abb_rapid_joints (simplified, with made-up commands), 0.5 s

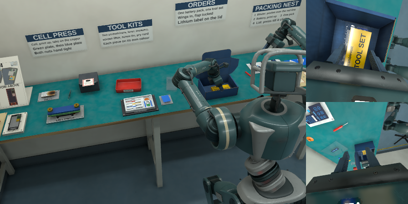R joints 109 38 -99 48 -51 96 -76, 585 -268 191, -1 50 -87, -100 -1 0, 47. L joints 106 17 -117 75 -52 56 -46, 541 3 28, 1 -40 -92, -100 0 -1, 70. Torso joints 247. Base. Camera -745 609 1119, 75 -11 -65, -18 -98 -5
T_ROB_R: MoveAbsJ [109.3,37.5,-99.2,47.5,-50.8,96.2,-75.7], v10, fine, tool0;
T_ROB_R: g_MoveTo 46.6;
T_ROB_L: MoveAbsJ [105.8,16.6,-116.6,74.5,-52.0,56.0,-46.3], v10, fine, tool0;
T_ROB_L: g_MoveTo 70.0;
Set_torso [246.7];
Set_base [0.0,0.0,0.0];

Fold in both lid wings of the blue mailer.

T_ROB_R: MoveAbsJ [109.2,36.6,-99.1,47.2,-50.7,95.9,-75.3], v20, fine, tool0;
T_ROB_R: g_MoveTo 29.6;
T_ROB_L: MoveAbsJ [107.8,17.1,-115.7,75.2,-51.4,57.8,-45.6], v40, fine, tool0;
Set_base [0.0,0.1,0.0];
